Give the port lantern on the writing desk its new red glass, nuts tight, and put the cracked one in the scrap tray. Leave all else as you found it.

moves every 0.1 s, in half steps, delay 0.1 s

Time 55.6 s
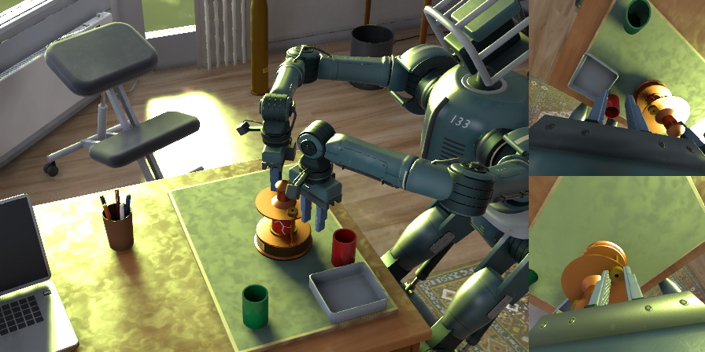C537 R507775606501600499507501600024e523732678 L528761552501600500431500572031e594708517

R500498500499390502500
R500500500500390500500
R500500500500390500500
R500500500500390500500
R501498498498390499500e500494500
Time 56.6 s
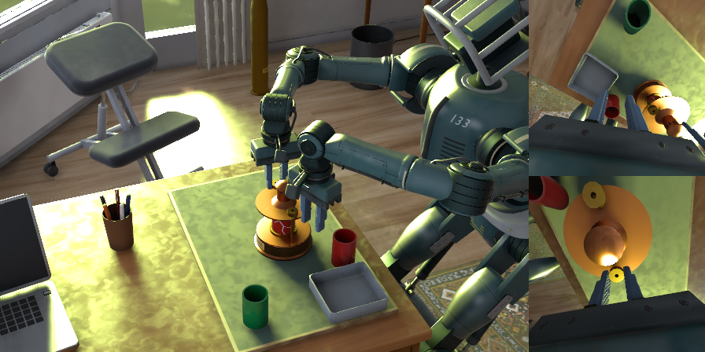C537 R506775606500600499410500457024e523732678 L528761552501600500431500572031e594708517

R502498499499390498500
R502498501500390500504
R502498501500390500500
R502498501500390500500
R502498501500390500500
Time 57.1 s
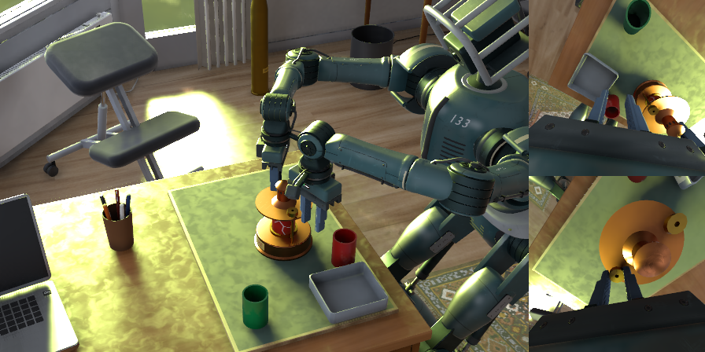C537 R507775606500600499493499400023e523733678 L528761552501600500431500572031e594708517

R502498501500390500500
R502498501500392500500
R502498501500390500500
R502498501500398500500
R502498501500436500500
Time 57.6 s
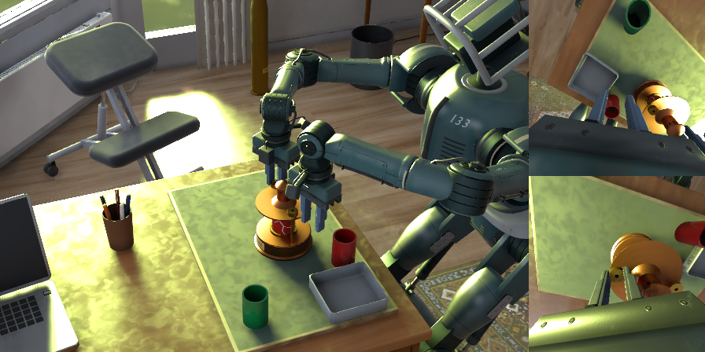C537 R507775606501600499582499443023e523734678 L528761552501600500431500572031e594708517

hold
hold
hold
R502498501500504500510
R502498501500514500507
R500500500500552500500
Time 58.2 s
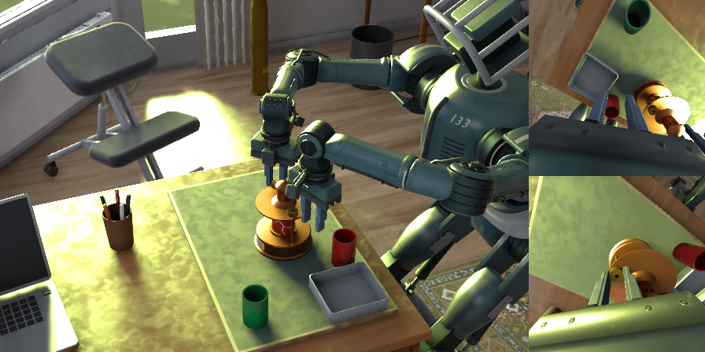C537 R507775606501600499591499458026e523734678 L528761552501600500431500572031e594708517

R498502499500590500500
R500502500500606500500
R500500500500610500500
R500500500500610500500e500492500
R500500500501610498500
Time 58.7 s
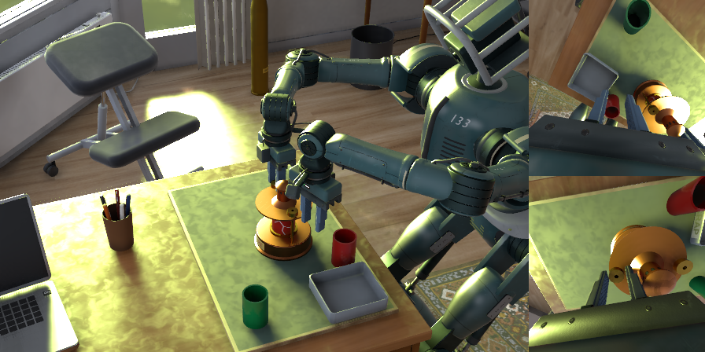C537 R507775606500600498535498406030e523734678 L528761552501600500431500572031e594708517

R500498500501610498500
R500500500500610500500
R500500500500608500500
R499500502500610500500
R500500500500610500500
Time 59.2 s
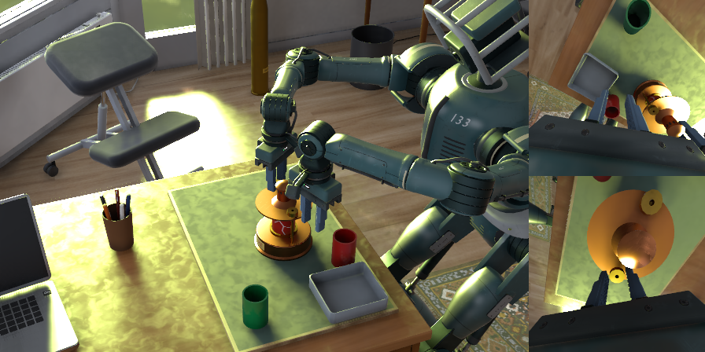C537 R507775606500600499437499423030e523733678 L528761552501600500431500572031e594708516

R500500500500610500500
R500500500500610500500
R500500500500610500500
R500500500500610500500
R500500500500610500500e501488498
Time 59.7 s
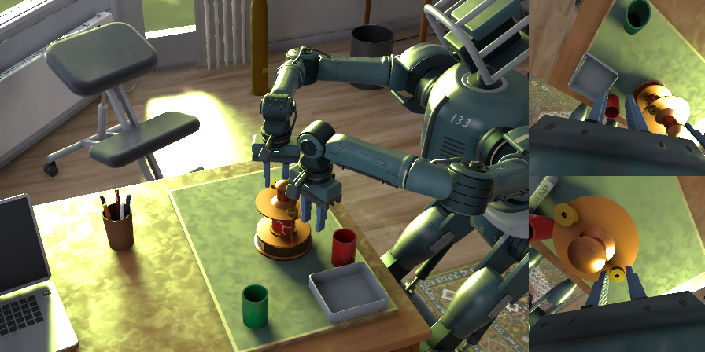C537 R507775606500600499401500516030e523733678 L528761552501600500431500572031e594708516

R500500500501610498500
R500498500500610500500
R500498500500610500500
R500500500500608500500
R500502500500610500500
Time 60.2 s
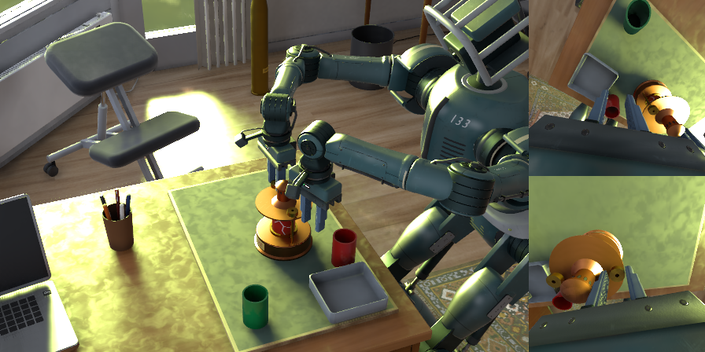C537 R507774606500600499465501593030e523731678 L528761552501600500431500572031e594708517

R500500500500610500500
R500500500501610498500
R500500500501610498500
R500500500500608500500
R500500500500600500489
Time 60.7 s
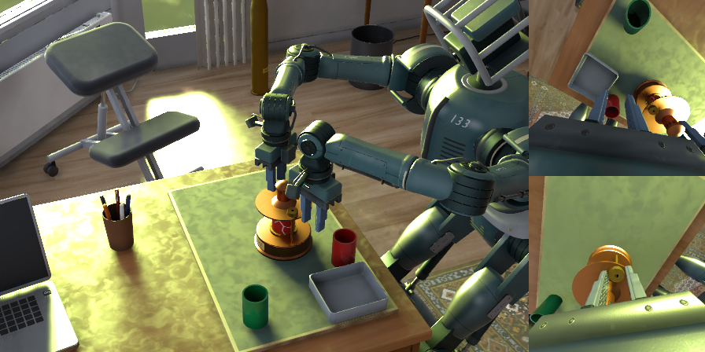C537 R507775606501600499563500578030e523731678 L528761552501600500431500572031e594708517

R500500500500560500500
R499500502502510499500
R501500502500452500492
R501500502500410500500
R499500502500392500500
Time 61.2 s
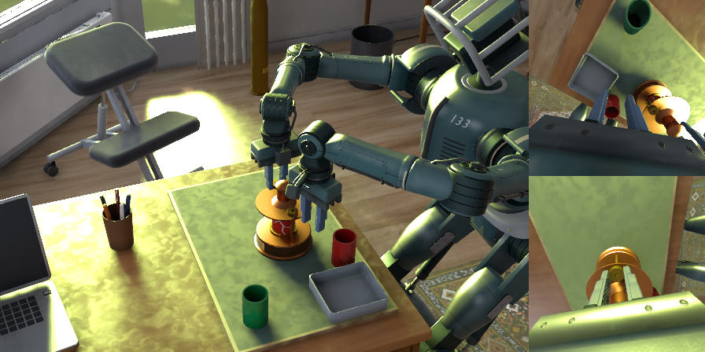C537 R507775605501600498584500554024e523730679 L528761552501600500431500572031e594708517

R499500502500390500500
R500500500500390500500
R500500500499390502500
R500500500499390502500
R500500500500390500500
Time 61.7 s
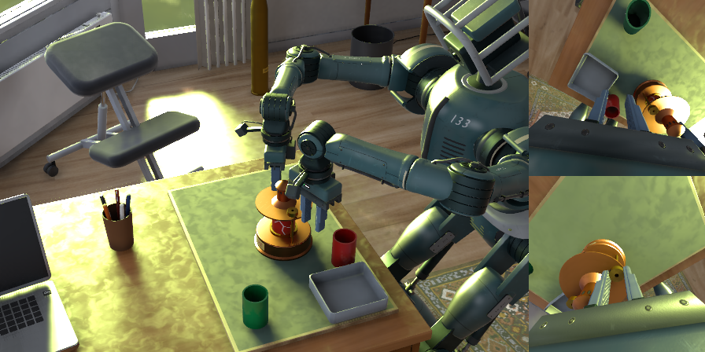C537 R507775606501600499497501600024e523732678 L528761552501600500431500572031e594708517

R500500500500390500500
R500500500500390500500
R501500498500390500500
R501500498499390502500
R501500498498390499500
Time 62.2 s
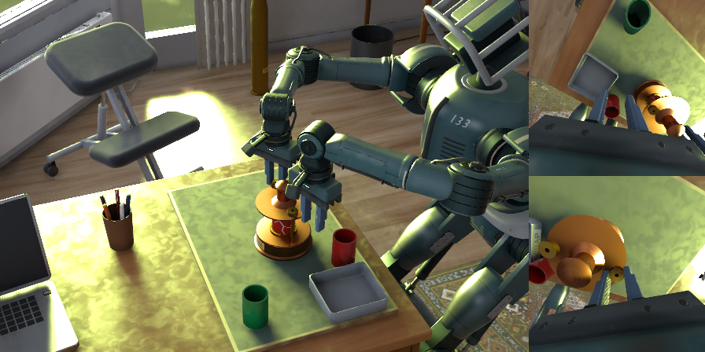C537 R507774606501600499412501547024e523732678 L528761552501600500431500572031e594708517

R501500498498390499500
R501500498498390499500e500494500
R501500498500390500500
R502500499500390500500
R502500499498390499500
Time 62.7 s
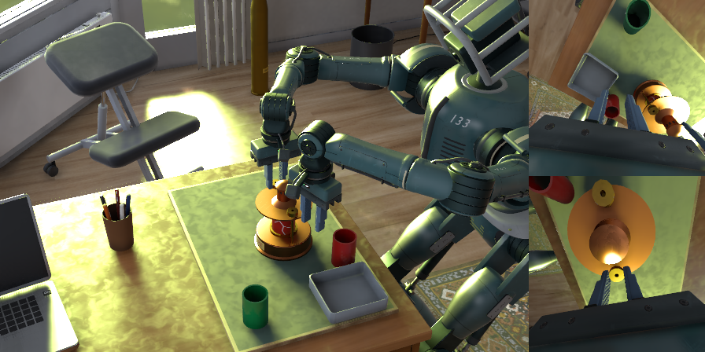C537 R506774606500600499415500448024e523732678 L528761552501600500431500572031e594708517

R502500499498390499500
R502500499500390500500
R502500499500390500500
R502500499500388500500
R502500499500390500504
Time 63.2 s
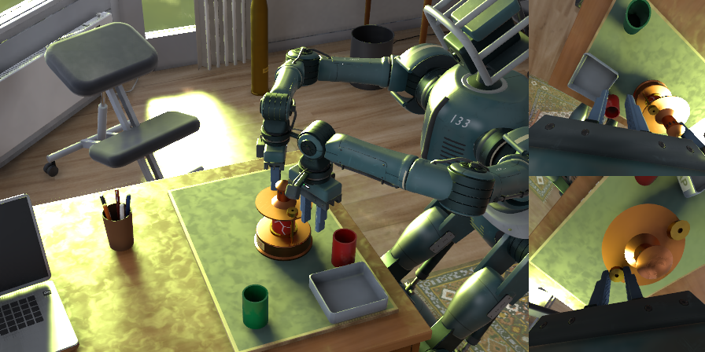C537 R506774606500600499503499400024e523733678 L528761552501600500431500572031e594708517

R502500501500390500500
R502500501500390500500
R502500501500396500500
R502500501500436500500
hold
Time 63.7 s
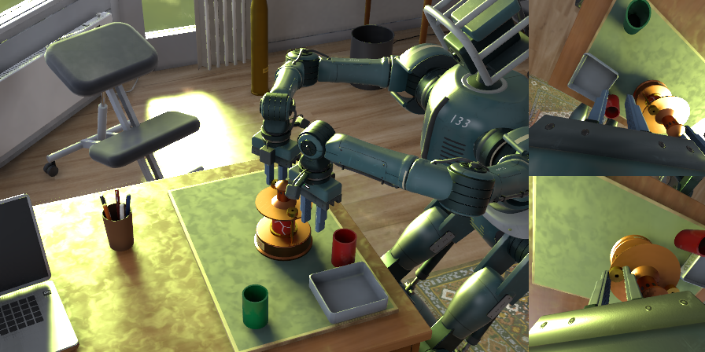C537 R507774606501600499587499451023e523734678 L528761552501600500431500572031e594708517

hold
R502500501500500500500
hold
R502500501500500500510
R502500501500504500507
R502500501500514500500
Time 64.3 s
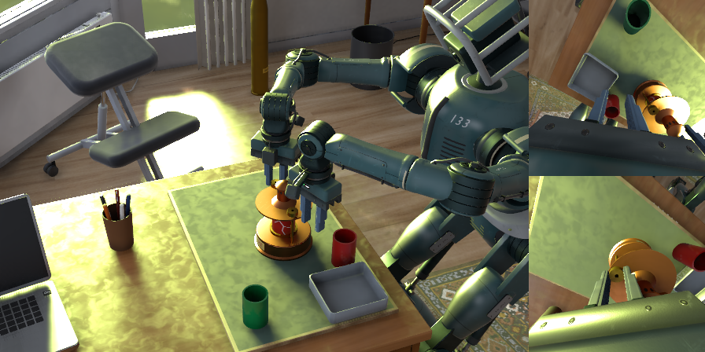C537 R507774606501600499591499459024e523734678 L528761552501600500431500572031e594708517

R500500500500550500500
R498500499500586500500
R498500499500600500500
R500500500500602500500
R500500500500602500500
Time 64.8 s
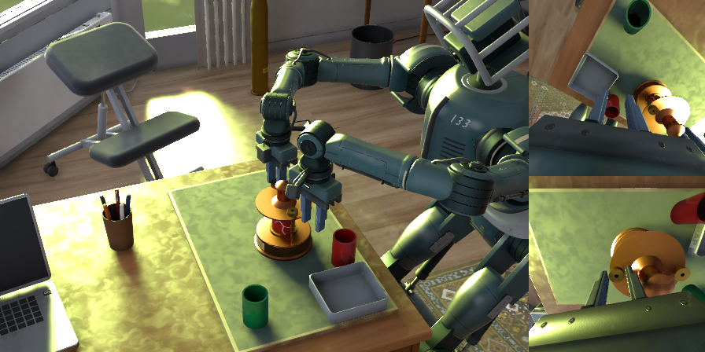C537 R507774606500600499548499412030e523734678 L528761552501600500431500572031e594708517

R500500500500604500500
R500500500501602498500e500494500
R500500500501602498500
R500500500500604500500
R500500500500604500500
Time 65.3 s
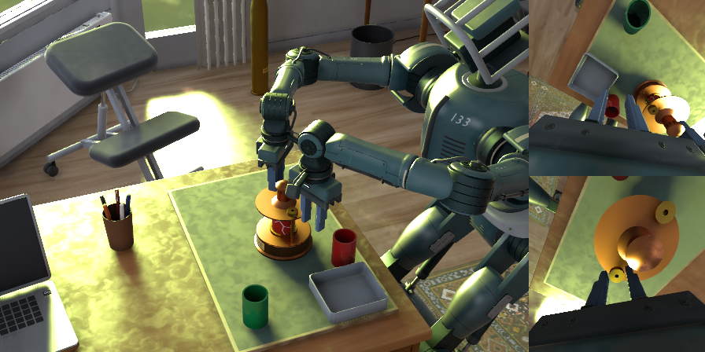C537 R507774606501600499454499411030e523733678 L528761552501600500431500572031e594707516

R500500500500604500500
R500500500500604500500
R500500500500602500500
R500500500500602500500
R500500500500602500500
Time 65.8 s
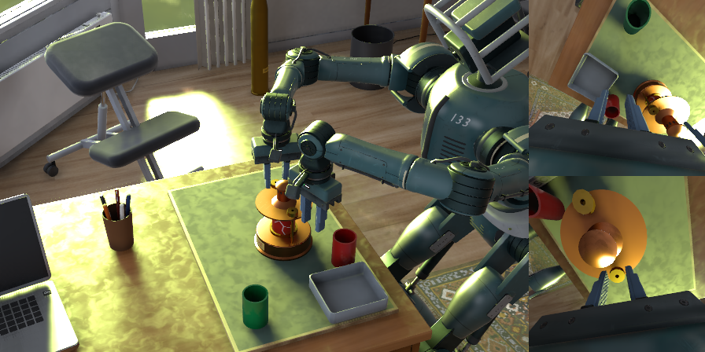C537 R507774606500600499401500489030e523733678 L528761552501600500431500572031e594708516

R500500500500602500500e501490502
R500500500500602500500
R499498502500604500500
R499500502501604498500
R500500500501604498500
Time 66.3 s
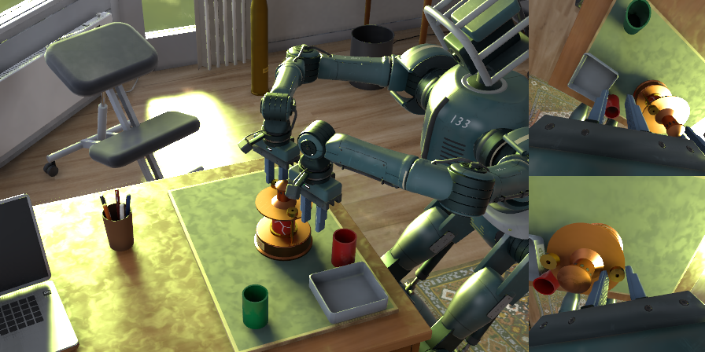C537 R507774606500600499436501577030e523731678 L528761552501600500431500572031e594708517

R501500498500602500500
R500500500500602500500
R500500500500602500500
R500500500500604500500
R500500500501602498500
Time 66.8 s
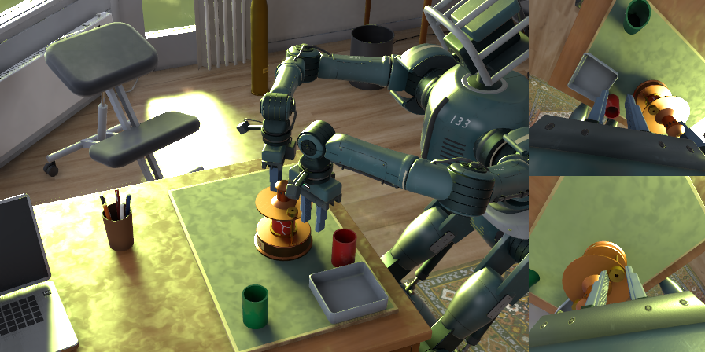C537 R507774606501600498528501596030e523731678 L528761552501600500431500572031e594708517

R500500500501604498500
R500500500502604501500
R500500500502594501489
R500500500500556500500
R500500500500508500500
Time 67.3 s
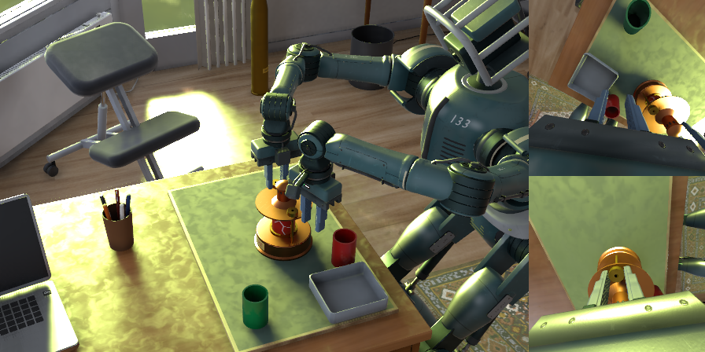C537 R507774606500600499593500537024e523730678 L528761552501600500431500572031e594708517

R502500501500456500493
R502500501500414500500
R502500501500396500500
R500500500500394500500
R500500500500394500500
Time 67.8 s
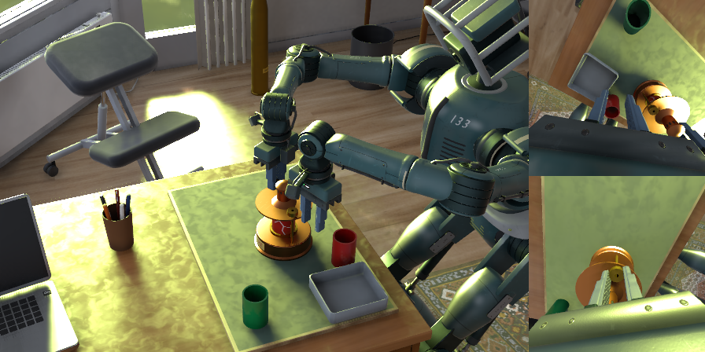C537 R507774606500600499563501578023e523731678 L528761552501600500431500572031e594708517

R500500500500394500500
R500500500500396500500
R500500500500396500500
R500500500500394500500
R500500500498394499500
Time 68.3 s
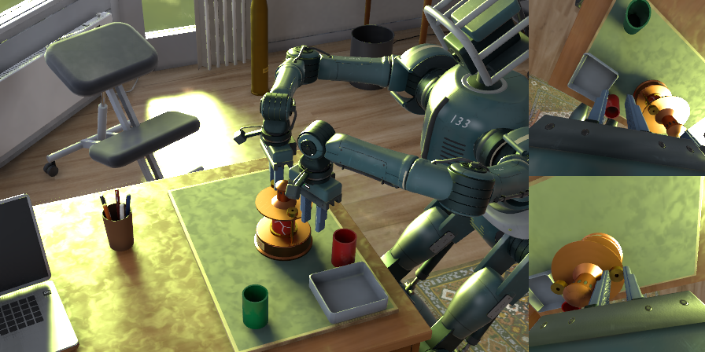C537 R507774606501600499459501591023e523732678 L528761552501600500431500572031e594708517

R500500500498396499500
R500500500500396500500
R501500498500394500500e500498500
R501500498498396499500
R501500498498394499500
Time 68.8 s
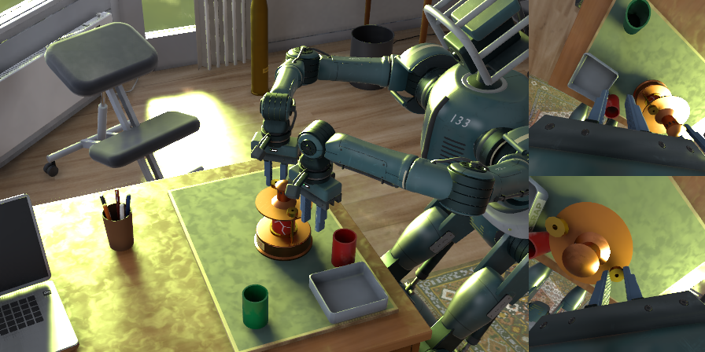C537 R507774606500600499401500515023e523732678 L528761552501600500431500572031e594708517

R501500498500394500500
R501500498500394500500
R502500499498396499500
R502500499498396499500
R502500499500394500500
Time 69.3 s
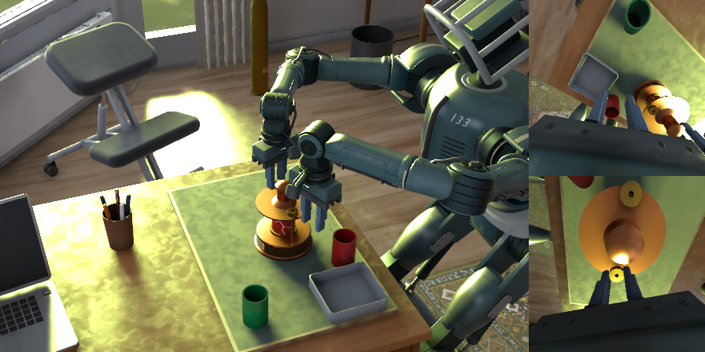C537 R506774606500600499434499425023e523733678 L528761552501600500431500572031e594708516

R502500499500394500500
R502500499498396499500
R502500499498394499500
R502498499500394500500
R502496501500394500500
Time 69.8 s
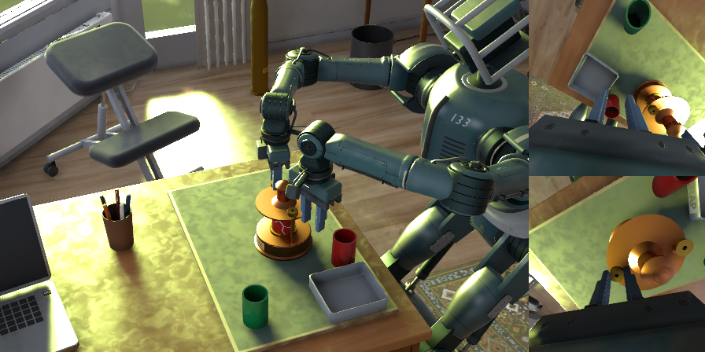C537 R507774606500600499518499402023e523733678 L528761552501600500431500572031e594708516

R502496501500402500500
R502496501500438500500
R500496500500476500500
R500496500500494500500
hold
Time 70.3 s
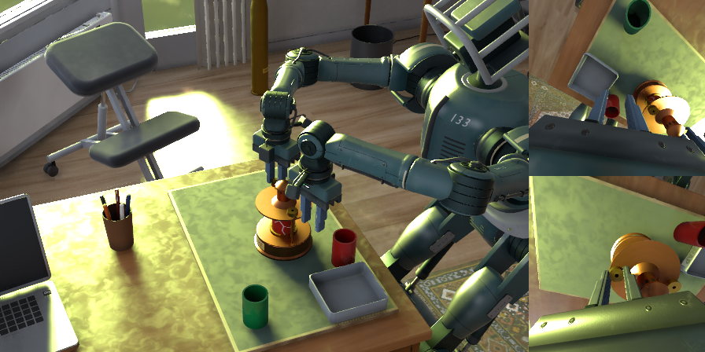C537 R507773606500600498576499435023e523733678 L528761552501600500431500572031e594708516

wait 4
R500502500
hold
hold
hold
R500480500
R501464502500502500500
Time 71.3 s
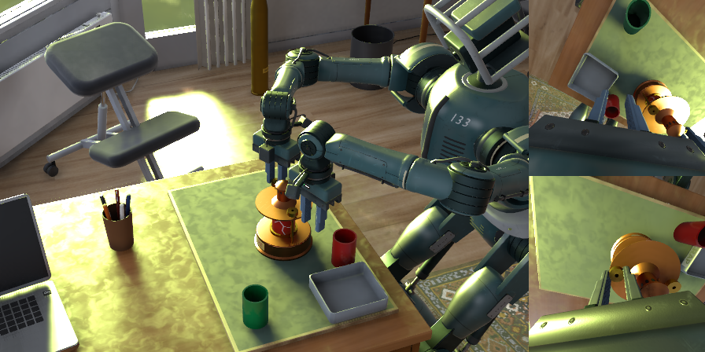C537 R507773606500600498576499435023e523733678 L528761552501600500431500572031e594708516

R502474513500512500500
R503494526501526498500 L499500504
R503508532501534498500 L492502520
R507514533500536500500 L483504541
R506518535500536500500 L473504567
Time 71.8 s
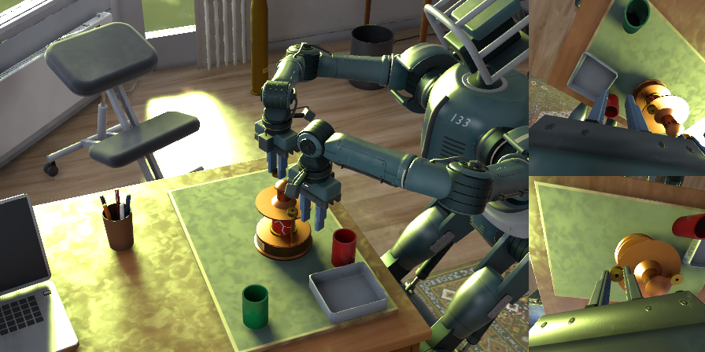C537 R507769610501600499564498423023e523732682 L528761554501600500431500572031e593708518

R504518535500534500500 L464506589
R504520535500536500500 L463506595
R505522531501536498500e506504535 L469506582
R504524526501536498500 L478504560
R503526524500536500500 L487502536
